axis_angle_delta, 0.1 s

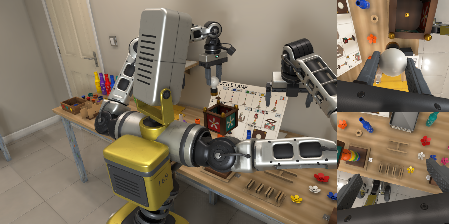R 345 -319 396, 41 12 -91, 28 -96 0, 110. L 443 -13 408, -1 -1 -100, -91 41 0, 43. Base. Camera -498 -443 770, 73 53 -43, 55 -83 -10

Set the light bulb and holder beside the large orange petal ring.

right position: 0.0 0.0 0.0
left position: 3.0 2.9 -0.2; rotation: 0.02 0.00 -1.00 13.0; gripper: 3.9
base: 0.0 0.0 0.0
